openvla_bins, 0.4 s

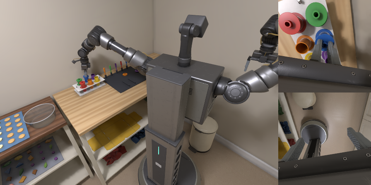R 717 -127 911, 7 81 59, 77 33 -54, 110. L -474 -156 1337, -10 82 56, -20 -57 80, 15. Base. Camera 754, -7 -81 -59

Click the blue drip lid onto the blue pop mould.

128 128 128 128 128 128 255 126 131 130 135 146 103 20 128 128 128
